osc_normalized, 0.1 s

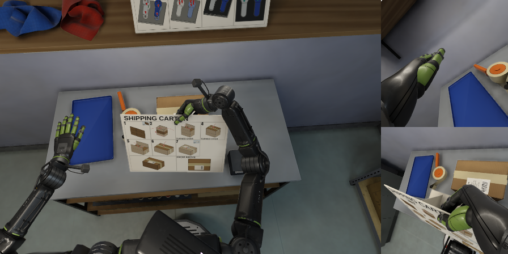R 518 -30 377, -48 71 -51, 82 16 -55, 0, tips 16 39 124, 21 52 126, 4 51 124, -12 49 122, -27 49 110. L 503 387 272, 50 0 -86, -86 0 -50, 28, tips 56 -104 74, 26 -140 101, 4 -153 102, -17 -145 97, -40 -124 84. Base. Camera 67 -50 1237, 44 -3 -90, -6 -100 1

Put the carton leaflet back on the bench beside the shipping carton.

[-0.001, 0.118, -0.007, -0.001, 0.000, 0.075, 1.00, 0.000, 0.000, 0.000, 0.000, 0.000, 0.000, 0.000, 0.000, 0.000, 0.000, 0.000, 0.000, 0.000, 0.000, 0.000, 0.000, 0.000, 0.000, 0.000, 0.000, 0.000, 0.41, 0.000, 0.000, 0.000, 0.000, 0.000, 0.000, 0.000, 0.000, 0.000, 0.000, 0.000, 0.000, 0.000, 0.000, 0.000, 0.000, 0.000, 0.000]
